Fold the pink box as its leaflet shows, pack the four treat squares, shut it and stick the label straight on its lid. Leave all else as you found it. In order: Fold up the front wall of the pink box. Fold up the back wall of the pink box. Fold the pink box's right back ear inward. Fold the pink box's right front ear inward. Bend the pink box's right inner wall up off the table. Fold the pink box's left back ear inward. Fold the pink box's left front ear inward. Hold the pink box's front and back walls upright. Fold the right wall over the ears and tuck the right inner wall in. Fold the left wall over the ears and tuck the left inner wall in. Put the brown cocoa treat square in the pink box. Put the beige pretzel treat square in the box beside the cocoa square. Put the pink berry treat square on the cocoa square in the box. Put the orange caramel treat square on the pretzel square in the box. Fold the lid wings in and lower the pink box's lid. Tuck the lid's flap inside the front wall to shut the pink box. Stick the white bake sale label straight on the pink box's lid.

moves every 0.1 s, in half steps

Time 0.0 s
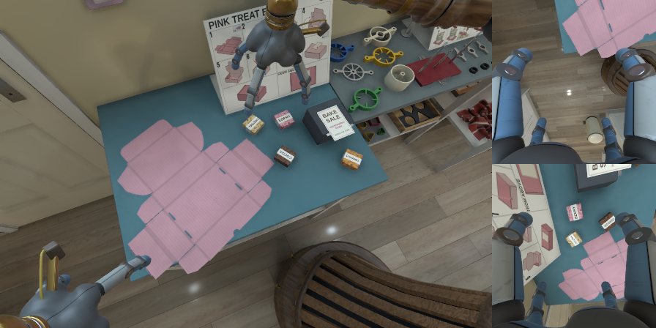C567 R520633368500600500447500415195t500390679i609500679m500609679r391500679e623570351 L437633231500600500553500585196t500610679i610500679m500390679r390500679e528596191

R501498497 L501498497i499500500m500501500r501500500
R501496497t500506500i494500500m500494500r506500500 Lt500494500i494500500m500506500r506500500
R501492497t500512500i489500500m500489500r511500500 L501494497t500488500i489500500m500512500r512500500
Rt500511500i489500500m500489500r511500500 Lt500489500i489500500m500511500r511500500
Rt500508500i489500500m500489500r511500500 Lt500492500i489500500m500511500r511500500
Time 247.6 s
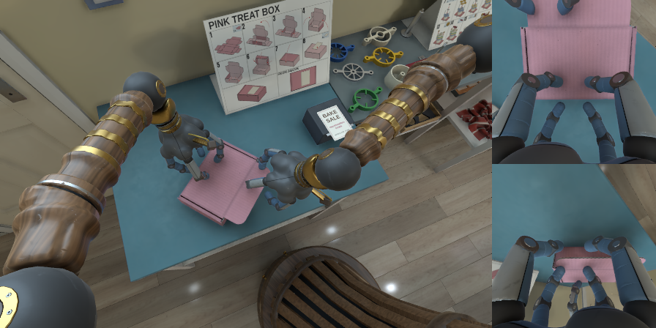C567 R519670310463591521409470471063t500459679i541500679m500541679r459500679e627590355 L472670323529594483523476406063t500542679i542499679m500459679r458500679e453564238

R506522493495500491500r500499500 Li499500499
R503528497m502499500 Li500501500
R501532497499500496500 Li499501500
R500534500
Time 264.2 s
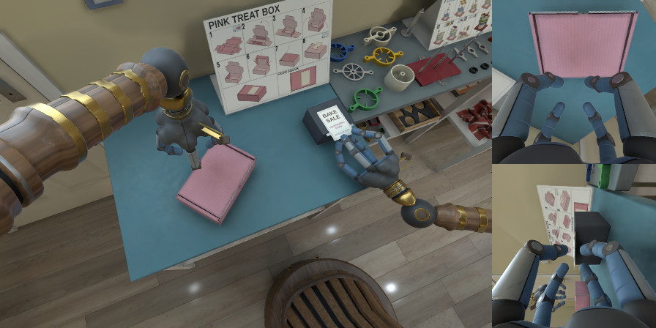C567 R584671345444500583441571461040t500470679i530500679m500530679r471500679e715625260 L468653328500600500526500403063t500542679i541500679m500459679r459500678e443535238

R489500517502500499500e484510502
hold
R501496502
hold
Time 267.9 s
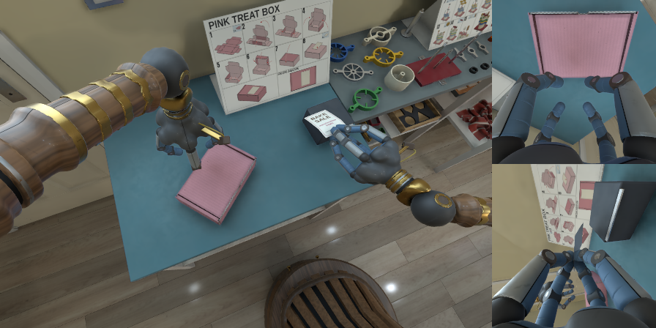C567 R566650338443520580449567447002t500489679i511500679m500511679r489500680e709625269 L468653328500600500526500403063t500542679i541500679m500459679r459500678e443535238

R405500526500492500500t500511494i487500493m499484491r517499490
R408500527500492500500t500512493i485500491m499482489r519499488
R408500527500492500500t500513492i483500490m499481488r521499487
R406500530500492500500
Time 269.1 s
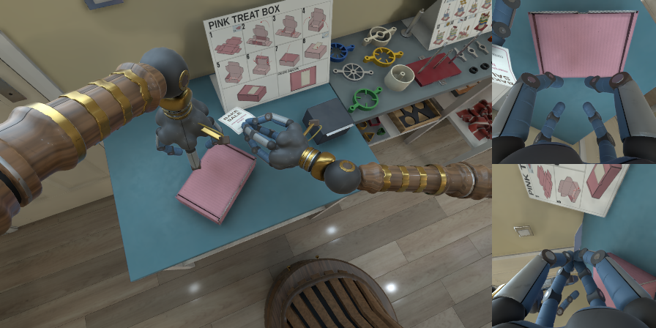C567 R505652341423522559468567433001t500489679i511500679m500511679r490500680e663626290 L467653328500600500526500403063t500542679i541500679m500459679r459500678e443535238

R465506411497470499500
R469506409497470497500
R472504417497472497500
R476504428497476499500t500514492i485500491
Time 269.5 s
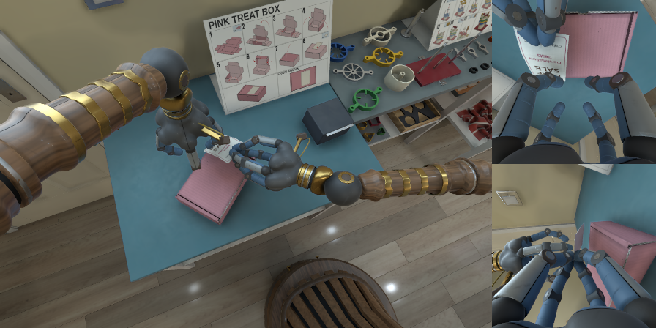C567 R497653322412525541484566427001t500490678i511500679m500511679r489500680e662622295 L468653328500600500526500403063t500542679i541500679m500459679r459500678e443535238

R483502446497482499500
R491500467499488498500t500512493i488500493m498484490r518499489
R497498486500494500500t500513492i486501492m498482489r520499488
Rt500510494i490501495m498486492r516499491
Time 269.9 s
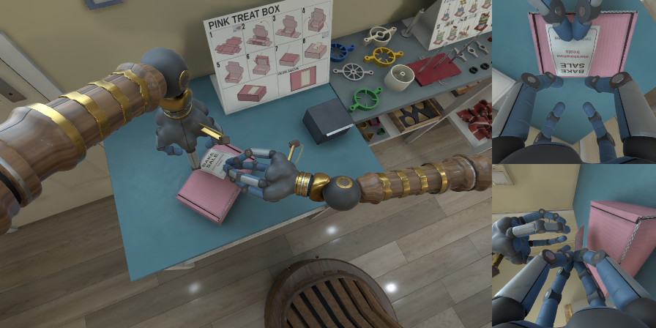C567 R494654314409526533492565425001t500490679i511500679m500511679r489500680e661620297 L467653328500600500526500403063t500542679i541500679m500459679r459500678e443535238

R503498497
Rt500511494
R502500499
R502506499500498500500
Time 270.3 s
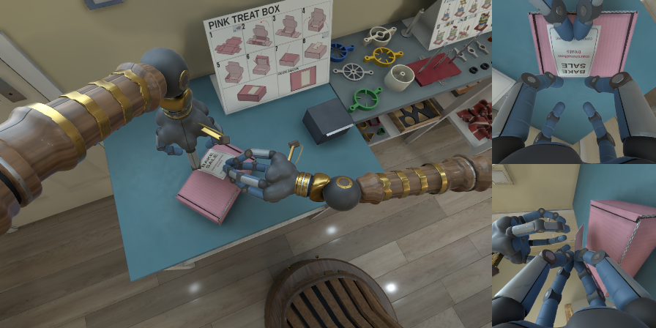C567 R494654314409526532492565425002t500490679i511500679m500511679r489500680e661620297 L468653328500600500526500403063t500542679i541500679m500459679r459500678e443535238

R503516497
R506526498500498500500
R507532497500496500500 L503498497
R509528495 L510504494499500496500
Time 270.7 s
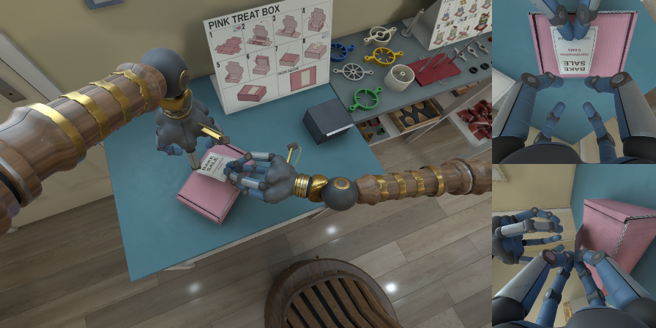C567 R494659313408526530493565425002t500490679i511500679m500511679r489500680e661622295 L468653328500600500526500403063t500542679i541500679m500459679r459500678e443535238

R510524494 L519510488494500490500
R509520495 L533520479489500483500
R507514497 L544530470486500475500
R506508498 L548538469485498473500e505556502
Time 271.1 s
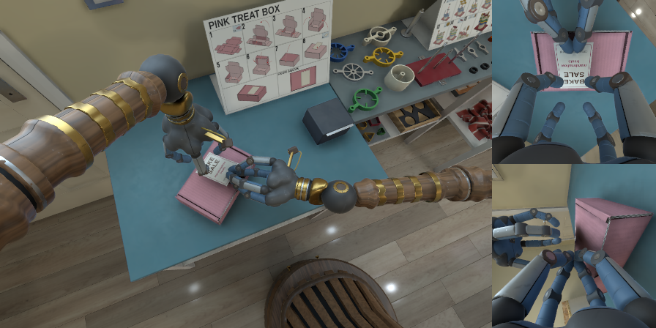C567 R495664312408526530494565425002t500490679i511500679m500511679r489500680e663625291 L474657324512599493525490404063t500542679i541500679m500459679r459500678e443542237

L541540473487498477500e509556507
L528536485492500486500e510546509
L512530493e510530513
L503522497
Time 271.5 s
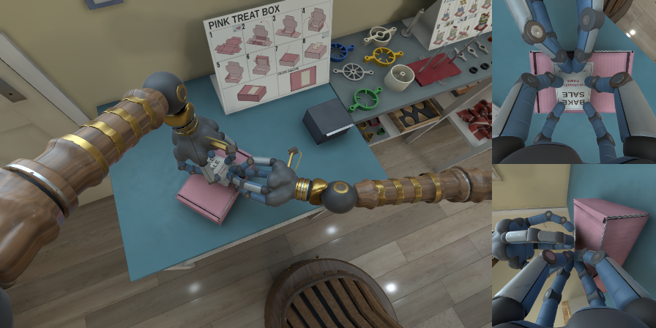C567 R496665312408526530494565424002t500490679i511501680m500511679r489500680e663625291 L480666320524596486524481405063t500542679i541500679m500459679r459500678e444550238

Rt500507496i493500496m498489494r513499493 L503516497500500500500
Rt500502499i497500499m499496498r505500498 L503512497m499498501r499499501
Rt500499500i501500500m500501500r499500500 Lt500500499
Lm498496502r497498502
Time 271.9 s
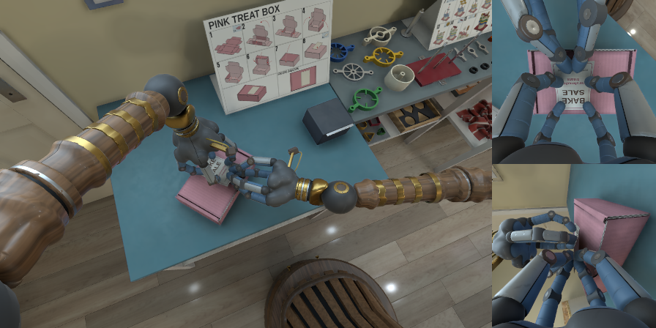C567 R496665312408526530494565425004t500488680i512501680m500512680r488500681e663625291 L480667320523596487524481405060t500542679i541500679m502462677r461501677e444551238

Rt500499499i502500499m500502499r498500499 Lm498495502r496498502
Rt500498499i502499499m500503499r498500499 L503510497m497494502r495498503
Rt500495500i506499500m500506500r494500500 Lr495497503
Ri507499500m500506500r495500499 Lm496493503r494497503
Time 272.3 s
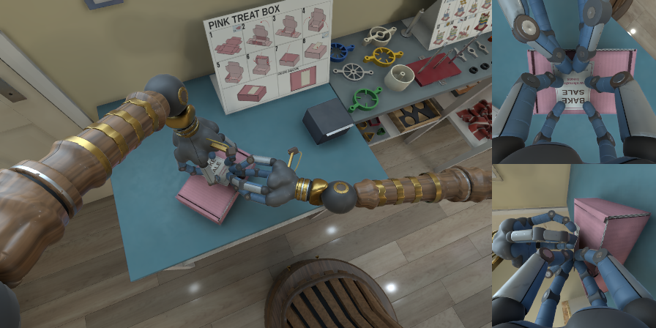C567 R496664312408526530494565425010t500485679i514500679m500515679r485500680e662625292 L480667320523596487524481405061t500542678i541500679m502462677r462501677e444551238

Rt500497500m500504500 Lm496492503
Ri506500500m500501500 Lr493497503
R504502500 Lm495492503r492496503
R512502498 Lm495491503r491496504
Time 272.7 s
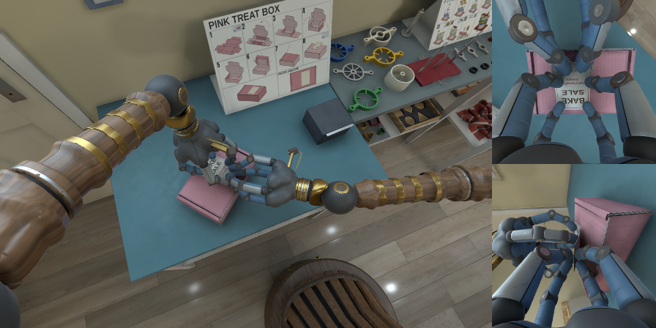C567 R495664312408526530494565425016t500482679i517499678m500518679r482500679e662625292 L480667320523596487524481405061t500542678i541500679m502461678r462501677e444551238

R522502491r501500500 Lm495491503
R536500482i505502501 Lm494490504r490496504
R546498474i503504501 Lr488495504
R553490475493502494500 Lm493488505r486495505
